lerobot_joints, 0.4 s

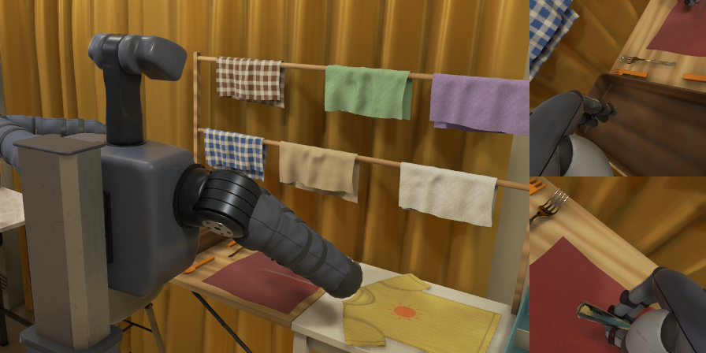R joints 45 32 -58 117 21 -97 69, 512 -116 56, 0 0 -100, 99 -15 0, 0, tips 15 43 123, 23 51 125, 6 51 124, -10 43 56, -22 41 51. L joints 118 77 -120 119 96 -48 -3, 473 281 172, 0 0 -100, -75 66 0, 96, tips 15 12 123, 21 -106 124, 4 -106 125, -13 -107 122, -28 -104 102. Torso joints 661. Base. Camera -715 -689 680, 86 43 -28, 46 -89 4
{"right_j1.pos": 44.6, "right_j2.pos": 32.3, "right_j3.pos": -58.4, "right_j4.pos": 116.8, "right_j5.pos": 20.7, "right_j6.pos": -96.7, "right_j7.pos": 68.7, "right_grip.pos": 0, "right_thumb_x.pos": 15.0, "right_thumb_y.pos": 43.0, "right_thumb_z.pos": 123.2, "right_index_x.pos": 23.5, "right_index_y.pos": 50.6, "right_index_z.pos": 125.1, "right_middle_x.pos": 6.2, "right_middle_y.pos": 51.3, "right_middle_z.pos": 124.1, "right_ring_x.pos": -10.0, "right_ring_y.pos": 43.2, "right_ring_z.pos": 55.7, "right_little_x.pos": -21.8, "right_little_y.pos": 41.4, "right_little_z.pos": 50.7, "left_j1.pos": 117.6, "left_j2.pos": 77.3, "left_j3.pos": -119.8, "left_j4.pos": 118.5, "left_j5.pos": 95.5, "left_j6.pos": -47.7, "left_j7.pos": -2.8, "left_grip.pos": 100, "left_thumb_x.pos": 15.0, "left_thumb_y.pos": 12.0, "left_thumb_z.pos": 123.1, "left_index_x.pos": 21.1, "left_index_y.pos": -105.7, "left_index_z.pos": 124.2, "left_middle_x.pos": 4.0, "left_middle_y.pos": -106.2, "left_middle_z.pos": 125.3, "left_ring_x.pos": -12.5, "left_ring_y.pos": -106.9, "left_ring_z.pos": 121.5, "left_little_x.pos": -28.1, "left_little_y.pos": -104.4, "left_little_z.pos": 102.2, "t1.pos": 661.3, "forward.pos": 0.0, "left.pos": 0.0, "turn_left.pos": 0.0}

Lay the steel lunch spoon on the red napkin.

{"right_j1.pos": 41.1, "right_j2.pos": 34.6, "right_j3.pos": -60.7, "right_j4.pos": 126.2, "right_j5.pos": 18.2, "right_j6.pos": -100.8, "right_j7.pos": 72.8, "right_grip.pos": 0, "right_thumb_x.pos": 16.0, "right_thumb_y.pos": 48.1, "right_thumb_z.pos": 121.1, "right_index_x.pos": 22.3, "right_index_y.pos": 47.2, "right_index_z.pos": 124.0, "right_middle_x.pos": 6.1, "right_middle_y.pos": 49.5, "right_middle_z.pos": 123.1, "right_ring_x.pos": -10.1, "right_ring_y.pos": 43.4, "right_ring_z.pos": 55.6, "right_little_x.pos": -21.2, "right_little_y.pos": 41.0, "right_little_z.pos": 51.1, "left_j1.pos": 117.4, "left_j2.pos": 77.3, "left_j3.pos": -119.9, "left_j4.pos": 118.5, "left_j5.pos": 95.4, "left_j6.pos": -47.5, "left_j7.pos": -2.8, "left_grip.pos": 100, "left_thumb_x.pos": 15.0, "left_thumb_y.pos": 12.0, "left_thumb_z.pos": 123.1, "left_index_x.pos": 21.1, "left_index_y.pos": -105.6, "left_index_z.pos": 124.2, "left_middle_x.pos": 4.0, "left_middle_y.pos": -106.2, "left_middle_z.pos": 125.3, "left_ring_x.pos": -12.5, "left_ring_y.pos": -106.9, "left_ring_z.pos": 121.5, "left_little_x.pos": -28.1, "left_little_y.pos": -104.4, "left_little_z.pos": 102.2, "t1.pos": 662.5, "forward.pos": 0.0, "left.pos": 0.0, "turn_left.pos": 0.0}
